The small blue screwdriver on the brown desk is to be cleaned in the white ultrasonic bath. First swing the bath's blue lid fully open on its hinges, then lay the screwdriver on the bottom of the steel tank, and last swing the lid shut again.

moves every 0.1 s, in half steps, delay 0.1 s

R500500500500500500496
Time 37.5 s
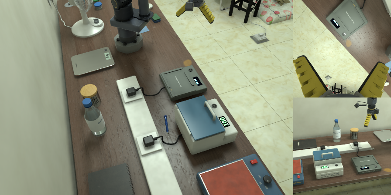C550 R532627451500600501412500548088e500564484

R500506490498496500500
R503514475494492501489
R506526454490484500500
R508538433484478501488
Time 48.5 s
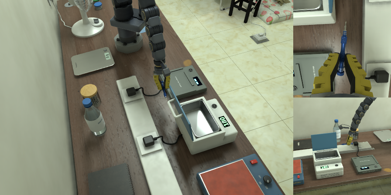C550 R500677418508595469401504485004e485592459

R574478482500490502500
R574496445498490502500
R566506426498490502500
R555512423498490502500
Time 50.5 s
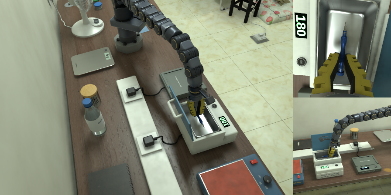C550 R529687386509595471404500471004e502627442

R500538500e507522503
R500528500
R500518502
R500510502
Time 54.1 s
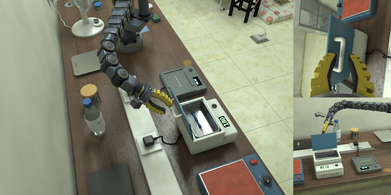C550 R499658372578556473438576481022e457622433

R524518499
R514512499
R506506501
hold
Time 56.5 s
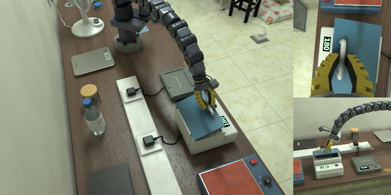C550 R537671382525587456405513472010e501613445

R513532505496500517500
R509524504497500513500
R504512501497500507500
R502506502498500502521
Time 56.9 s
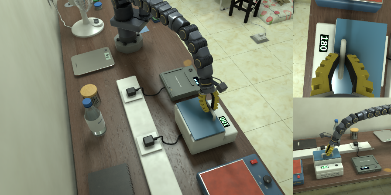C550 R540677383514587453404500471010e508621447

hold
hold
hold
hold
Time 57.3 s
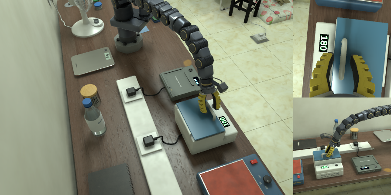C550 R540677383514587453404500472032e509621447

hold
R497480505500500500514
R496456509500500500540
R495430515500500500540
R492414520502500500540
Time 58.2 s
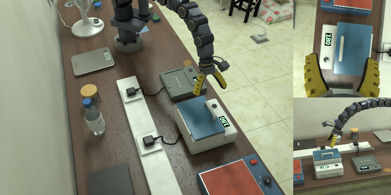C550 R539657388514587453404500471074e507603452

hold
hold
hold
hold
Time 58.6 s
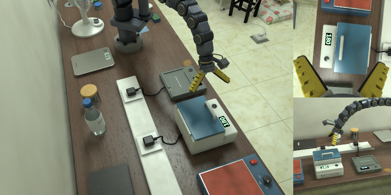C550 R538656388514587453404500471088e506602452

hold
hold
hold
hold
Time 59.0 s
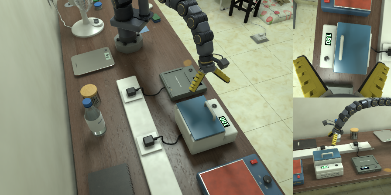C550 R538656388514587453404500471088e506602452

hold
hold
hold
hold
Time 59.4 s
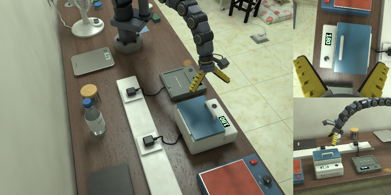C550 R538656388514587453404500471088e506602452

done
